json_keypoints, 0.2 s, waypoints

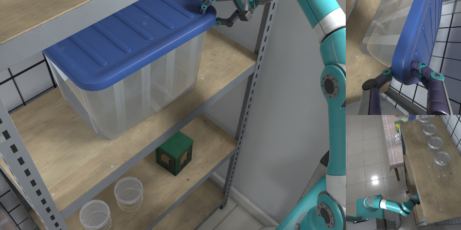R -14 -503 239, 49 -67 -56, 33 -45 83, 27, tips 0 -20 122, 10 20 123, -10 22 123. Camera 603 -9 785, -45 -46 -77, -71 70 1
{"arm": {"points": [-72.8, -423.4, 306.2, -21.4, -492.8, 219.6, -5.8, -513.8, 258.4], "thumb": [0.0, -19.9, 121.6], "index": [9.7, 20.4, 123.1], "middle": [-9.7, 22.0, 123.4]}}

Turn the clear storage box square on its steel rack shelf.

{"arm": {"points": [-77.6, -413.1, 308.2, -27.7, -482.1, 219.8, -10.8, -505.6, 262.9], "thumb": [0.0, -23.4, 121.6], "index": [9.7, 23.9, 123.0], "middle": [-9.7, 24.9, 123.3]}}
